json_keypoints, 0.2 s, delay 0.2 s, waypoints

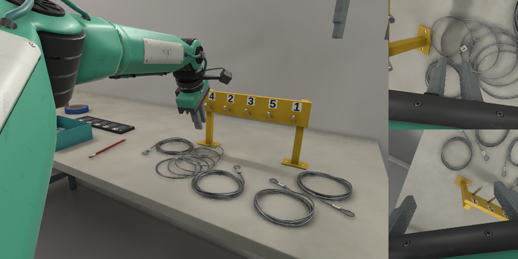R 656 -223 364, 0 0 -100, 0 100 0, 110. L 842 79 127, 36 -27 -89, -76 48 -45, 19. Camera 171 196 333, 94 -14 -32, -14 -99 2
{"right": {"points": [656.5, -223.1, 483.7, 656.1, -288.2, 363.7, 656.4, -158.2, 363.7]}, "left": {"points": [798.9, 111.4, 233.9, 827.2, 88.6, 117.9, 856.7, 70.0, 135.3]}}

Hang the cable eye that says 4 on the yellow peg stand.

{"right": {"points": [656.3, -223.6, 483.6, 656.1, -288.7, 363.7, 656.3, -158.7, 363.6]}, "left": {"points": [832.6, 100.4, 171.3, 858.9, 97.2, 52.6, 870.2, 61.3, 62.5]}}
